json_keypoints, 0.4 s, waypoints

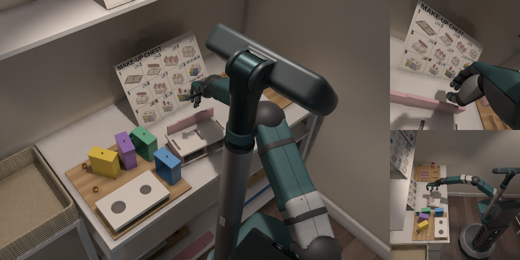R 416 680 960, -4 15 -99, 61 79 10, 15, tips 15 34 123, 21 63 125, 4 64 125. Base. Camera -431 -45 1980, 52 45 -73, 65 -76 0
{"arm": {"points": [421.0, 661.0, 1078.1, 405.5, 665.9, 957.9, 426.7, 693.3, 961.3], "thumb": [15.2, 33.8, 123.4], "index": [20.7, 62.8, 124.7], "middle": [4.4, 64.4, 124.8]}, "base": [0.0, 0.0, 0.000]}

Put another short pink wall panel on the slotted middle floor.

{"arm": {"points": [475.9, 623.0, 1049.1, 443.5, 675.2, 943.8, 480.3, 693.9, 950.1], "thumb": [14.9, 28.4, 124.7], "index": [20.6, 65.1, 125.7], "middle": [4.4, 65.6, 125.4]}, "base": [-0.1, 0.0, 0.000]}
